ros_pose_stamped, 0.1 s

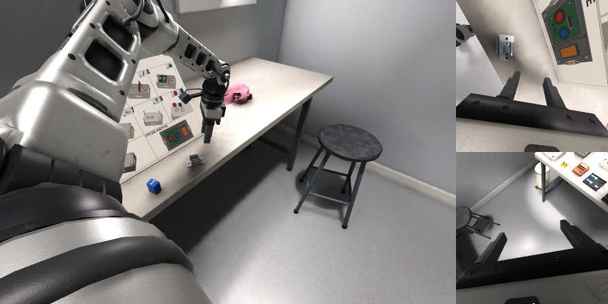R 377 -404 1212, 62 -25 -74, -37 -93 0, 110. L 421 538 877, -18 10 -98, 48 88 0, 48. Base. Head 48 40. Camera 97 63 1279, 51 57 -64, 75 -67 0
right_pose: {position: {x: 0.3770, y: -0.4038, z: 1.2116}, orientation: {x: 0.916, y: -0.177, z: 0.353, w: 0.069}}
right_gripper: {position: 0.1100}
left_pose: {position: {x: 0.4214, y: 0.5380, z: 0.8768}, orientation: {x: -0.246, y: -0.963, z: -0.028, w: 0.102}}
left_gripper: {position: 0.0479}
base: {forward: 0.0000, left: 0.0000, turn_left: 0.000}
head: {pan: 0.842, tilt: 0.698}

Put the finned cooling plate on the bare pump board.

left_pose: {position: {x: 0.4214, y: 0.5380, z: 0.8848}, orientation: {x: -0.246, y: -0.963, z: -0.028, w: 0.102}}
